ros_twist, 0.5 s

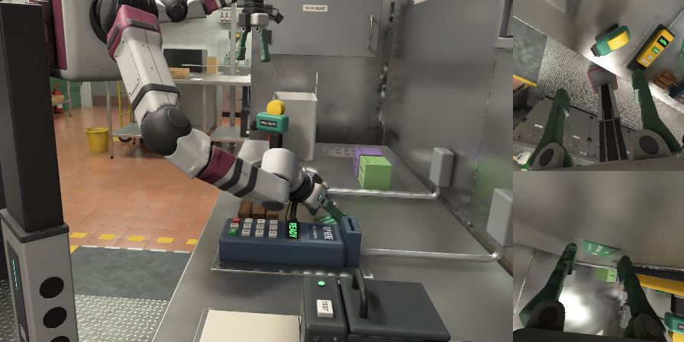R 397 -488 24, 77 0 -64, 0 100 0, 66. L 523 -63 355, 0 0 -100, 0 -100 0, 100. Camera -361 -1099 397, 64 72 -28, 76 -65 3

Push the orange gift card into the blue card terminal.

right_twist: {linear: {x: -0.074, y: 0.060, z: 0.151}, angular: {x: -0.07, y: 0.57, z: 0.53}}
right_gripper: {position: 0.066}
left_twist: {linear: {x: 0.000, y: 0.000, z: 0.000}, angular: {x: 0.00, y: 0.00, z: 0.00}}
left_gripper: {position: 0.100}
